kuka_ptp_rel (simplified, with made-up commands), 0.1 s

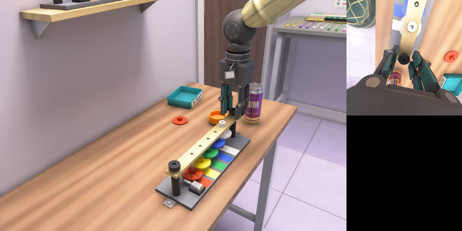R joints 160 -2 9 108 -1 -51 95, 681 -125 108, 1 1 -100, 100 8 1, 35. Torso joints 398. Camera 294 456 488, 65 -57 -50, -69 -72 -6

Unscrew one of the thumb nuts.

PTP_REL {A1 0.23, A2 -1.99, A3 -1.62, A4 0.06, A5 3.15, A6 -0.12, A7 5.55}
